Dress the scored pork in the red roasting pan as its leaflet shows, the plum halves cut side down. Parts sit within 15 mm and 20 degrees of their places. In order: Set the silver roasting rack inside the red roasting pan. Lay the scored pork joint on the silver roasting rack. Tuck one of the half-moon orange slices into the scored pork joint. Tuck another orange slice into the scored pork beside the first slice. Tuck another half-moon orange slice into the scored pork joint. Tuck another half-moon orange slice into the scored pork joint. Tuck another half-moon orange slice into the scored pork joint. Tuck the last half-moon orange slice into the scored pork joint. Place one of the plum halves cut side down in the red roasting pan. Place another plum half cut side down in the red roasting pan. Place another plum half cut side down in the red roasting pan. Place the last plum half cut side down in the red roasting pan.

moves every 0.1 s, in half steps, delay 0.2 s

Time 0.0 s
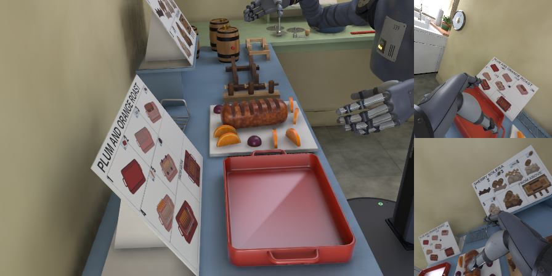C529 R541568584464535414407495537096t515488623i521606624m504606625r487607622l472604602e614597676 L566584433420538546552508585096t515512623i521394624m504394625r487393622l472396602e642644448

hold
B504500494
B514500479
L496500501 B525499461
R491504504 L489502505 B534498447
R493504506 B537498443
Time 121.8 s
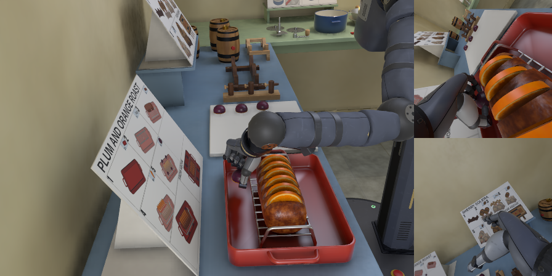C529 R532538610446535423417495556096t515488623i521606624m504606625r487607622l472604602e622567685 L509636442467595501499500400021t516479607i517429608m506456568r490459561l479460555e595597437

L502520502
L500516500
hold
hold
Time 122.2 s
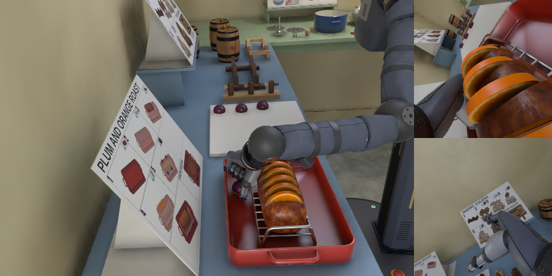C529 R532538610446535423417495556096t515488623i521606624m504606625r487607622l472604602e622567685 L509643442467595500499500400021t516479607i517429608m506456568r490459561l479460555e595599439

Lt500498499r500499499l500500499
hold
Lt500499499i500503499
Lt500499500i500501500r500501500l500500501
Lt500501500i500499500r500501501l500500501
Lt500503500i500498500
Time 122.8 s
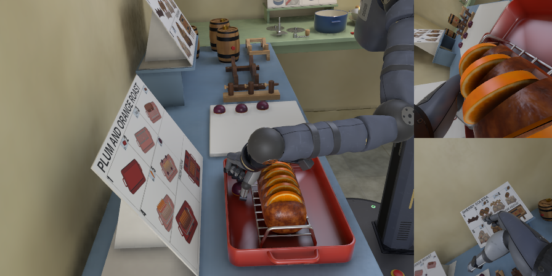C529 R532538610446535423417495556096t515488623i521606624m504606625r487607622l472604602e622567685 L509643442468595500499500400021t517479607i517429608m506456568r490458560l479460554e595599439

Lt498504500i499496500
Lt498505501i500495500
Lt498505502i499494500m500500503r500500502l500500502
Lt500505502m500500505r500501503l501501503
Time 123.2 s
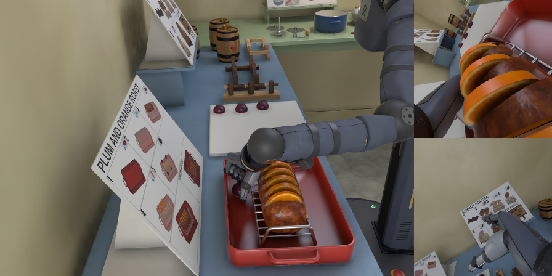C529 R532538610446535423417495556096t515488623i521606624m504606625r487607622l472604602e622567685 L509643442467595500499500400026t516482607i516426608m506456568r490459561l478460555e595599439

Li500498499m500500505
Lr500500502l501501502
L500498500t501500500m500500502r500500502l500500502
L500488500
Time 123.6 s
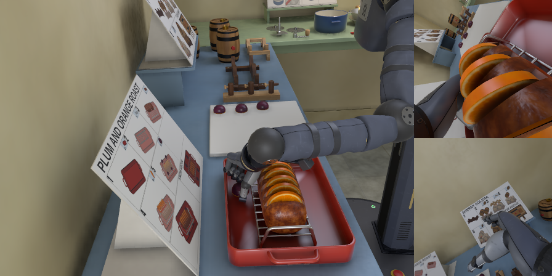C529 R532538610446535423417495556096t515488623i521606624m504606625r487607622l472604602e622567685 L509643442467595500499500400033t515487609i516421608m506456573r490460564l479461558e595599439

L500472502
L504450509t501497498
L507436523t500497498
L513438550
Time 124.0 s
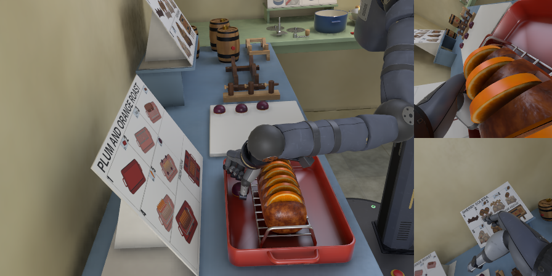C529 R532538610446535423417495556096t515488623i521606624m504606625r487607622l472604602e622567685 L509639442467595500499500400033t516487609i516421607m506456574r490460565l479461560e596598438

L519448578
L524464597502502498500e516524517
L527478603e512528524
L527490603502504498500
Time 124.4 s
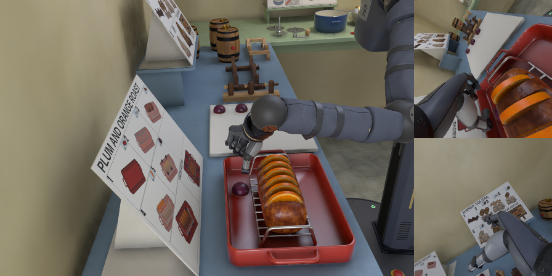C529 R532538610446535423417495556096t515488623i521606624m504606625r487607622l472604602e622567685 L511628452467594500499499400030t516484607i516421607m506456574r490460565l479461560e598599438

L525494603502504498500
L525498603
L527500605502502498500
L527500605502504498500e495526534
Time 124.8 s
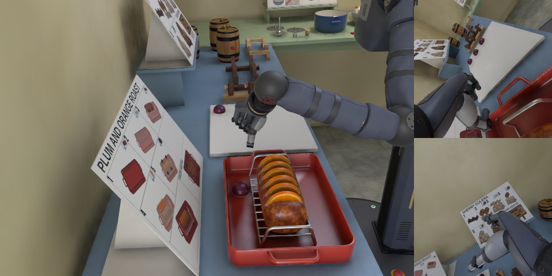C529 R532538610446535423417495556096t515488623i521606624m504606625r487607622l472604602e622567685 L517625474469595501497500400030t516484607i516421607m506456574r490460565l479461560e600604442

L525498605502504498500e490526539
L525500605e489524541
L527500603500502498500e487522544
L527500603500504498500e484524547
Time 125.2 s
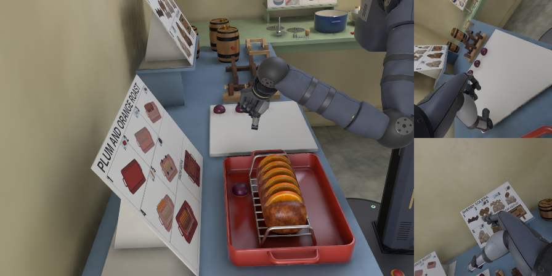C529 R532538610446535423417495556096t515488623i521606624m504606625r487607622l472604602e622567685 L523625497471596502495500400030t516484607i516421607m506456574r490460565l479461560e600610449

L527500605502504498500e481522551
L525500605e482522555
L525500603502502498500e481520560
L527502603502504498500e481518564
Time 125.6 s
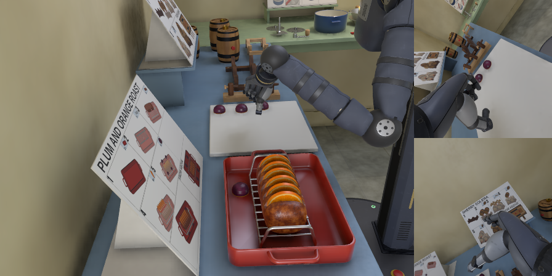C529 R532538610446535423417495556096t515488623i521606624m504606625r487607622l472604602e622567685 L529625520472596502493500400030t516484607i516421607m506456574r490460565l479461560e596614460

L527506603e486516565
L525510595500502500500e489514562
L523512583500502500500e496512554
L514516554
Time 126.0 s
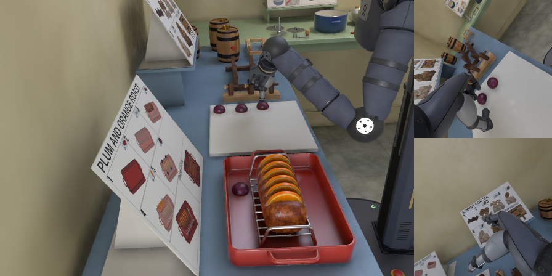C529 R532538610446535423417495556096t515488623i521606624m504606625r487607622l472604602e622567685 L534625542474596503491500400030t516484607i516421607m506456574r490460565l479461560e592618473

L508522527
L504518507
hold
L500500500
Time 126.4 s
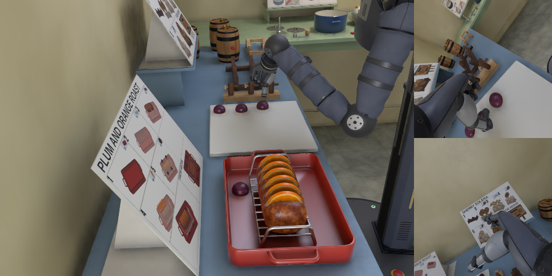C529 R532538611446535423417495556096t515488623i521606624m504606625r487607622l472604602e622567685 L538629555474596502490500400030t516484607i516421607m506456574r490460565l479461560e592620481

hold
hold
hold
hold
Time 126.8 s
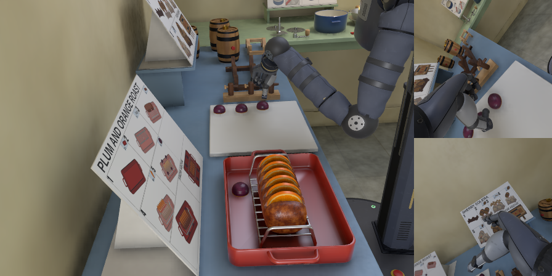C529 R532538610446535423417495556096t515488623i521606624m504606625r487607622l472604602e622567685 L538630555474596503490500400030t516484607i516421607m506456574r490460565l479461560e593621481

L500512498500500498500
L498526498
L498538500
L498542500
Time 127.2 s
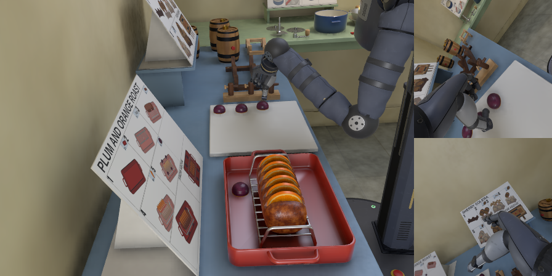C529 R532538610446535423417495556096t515488623i521606624m504606625r487607622l472604602e622567685 L537633555474597503490500400030t516484607i516421607m506456574r490460565l479461560e594621481

L500534500
L500522500
L500514500
L500512500
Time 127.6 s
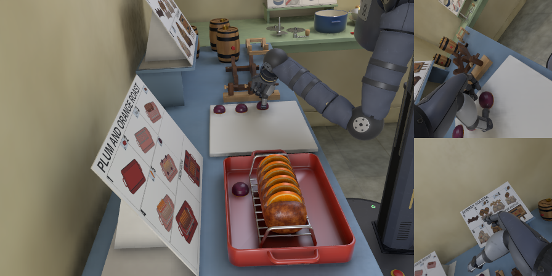C529 R532538610446535423417495556096t515488623i521606624m504606625r487607622l472604602e622567685 L537639555474597503490500400030t516484607i516421607m506456574r490460565l479461560e596621480

L500508500
hold
hold
hold
